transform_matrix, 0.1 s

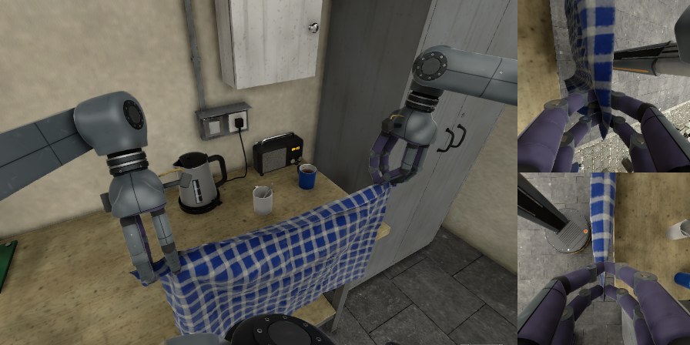R 604 84 359, -16 15 -98, 71 71 -1, 0, tips 22 -5 176, 22 7 177, -22 9 176, -22 -10 177. L 211 480 353, -33 -33 -88, -63 -62 47, 0, tips 22 6 177, 22 -13 176, -22 -8 177, -22 5 177. Camera 3 223 748, 78 26 -57, 31 -95 -2
right matrix: -0.691 0.706 -0.157 0.604 0.690 0.709 0.148 0.084 0.216 -0.006 -0.976 0.359; gripper: 0.000; thumb: 0.022 -0.005 0.176; index: 0.022 0.007 0.177; middle: -0.022 0.009 0.176; ring: -0.022 -0.010 0.177
left matrix: 0.704 -0.627 -0.334 0.211 -0.710 -0.623 -0.328 0.480 -0.003 0.469 -0.883 0.353; gripper: 0.000; thumb: 0.022 0.006 0.177; index: 0.022 -0.013 0.176; middle: -0.022 -0.008 0.177; ring: -0.022 0.005 0.177

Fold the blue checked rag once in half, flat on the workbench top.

right matrix: -0.691 0.706 -0.157 0.604 0.690 0.709 0.148 0.084 0.215 -0.006 -0.977 0.359; thumb: 0.022 0.029 0.154; index: 0.022 -0.043 0.140; middle: -0.022 -0.039 0.142; ring: -0.022 0.038 0.143
left matrix: 0.703 -0.627 -0.335 0.211 -0.711 -0.621 -0.329 0.480 -0.002 0.470 -0.883 0.353; thumb: 0.022 -0.030 0.153; index: 0.022 0.036 0.143; middle: -0.022 0.039 0.141; ring: -0.022 -0.043 0.141
